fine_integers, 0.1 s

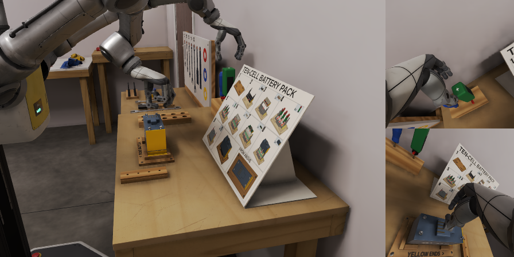R 510 -62 144, 9 -9 -99, 95 -30 12, 5, tips 17 35 122, 18 66 124, 7 46 80, -11 43 71. L 799 112 270, 1 0 -100, -100 0 -1, 57, tips 13 -14 134, 25 -87 136, 6 -88 135, -11 -88 131. Base. Camera 419 -1038 448, 18 91 -36, 98 -21 -2
50973,-6180,14437,24318,17812,334,471,1720,3549,12206,1840,6637,12367,663,4644,8009,-1065,4347,7111,79908,11216,27034,-22137,22173,-26,5683,1267,-1444,13379,2466,-8733,13558,605,-8762,13537,-1140,-8822,13136,0,0,0

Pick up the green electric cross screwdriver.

51594,-8959,14561,23965,19618,1609,498,1695,3508,12202,1845,6624,12353,655,4669,8048,-1066,4347,7122,79835,11177,25534,-22162,22217,-103,5677,1282,-1436,13381,2469,-8714,13556,610,-8759,13531,-1144,-8802,13134,-21,2,2
